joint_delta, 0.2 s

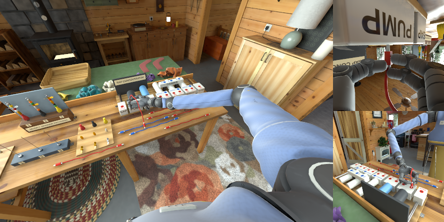R joints 66 38 -99 90 12 1 -14, 921 60 114, 55 81 -19, -81 57 9, 2, tips 0 -14 159, 15 13 161, -15 8 159. Torso joints 757. Base. Head -16 46. Camera 119 -12 761, 67 -20 -71, -28 -96 0

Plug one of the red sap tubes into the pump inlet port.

R496498500496501502498498t500521484i500478487m500485490 B500500500
